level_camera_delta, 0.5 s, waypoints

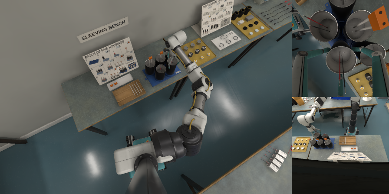R 223 1001 698, 0 100 -1, 51 1 86, 83, tips 0 -45 199, 43 26 199, -41 25 199. Base. Camera 1158, 0 93 36, 100 0 0

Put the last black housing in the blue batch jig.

R500502503502501500485t500519497i471484494m529485494 B500500500
